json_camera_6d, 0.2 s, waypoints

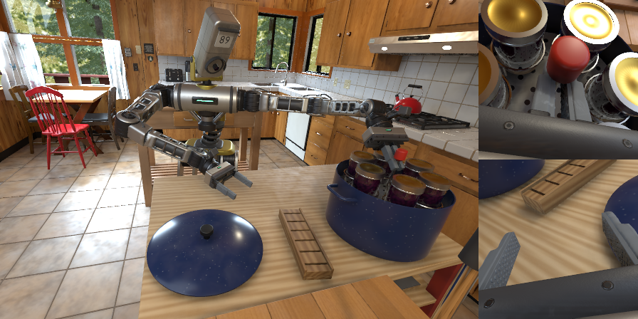R 6 101 793, 78 50 -38, -57 31 -76, 88. L 446 18 662, 5 87 -48, -99 -1 -12, 8. Base. Camera 482, 5 -91 -41
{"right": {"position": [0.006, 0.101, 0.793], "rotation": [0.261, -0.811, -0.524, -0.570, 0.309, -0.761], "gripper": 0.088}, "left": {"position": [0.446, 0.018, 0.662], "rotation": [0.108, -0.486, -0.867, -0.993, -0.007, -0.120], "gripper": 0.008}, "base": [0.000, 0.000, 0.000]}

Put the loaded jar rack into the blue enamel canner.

{"right": {"position": [0.004, 0.098, 0.793], "rotation": [0.258, -0.813, -0.522, -0.570, 0.308, -0.762], "gripper": 0.088}, "left": {"position": [0.444, 0.038, 0.673], "rotation": [0.105, -0.500, -0.860, -0.993, -0.006, -0.117], "gripper": 0.000}, "base": [0.000, 0.000, 0.000]}
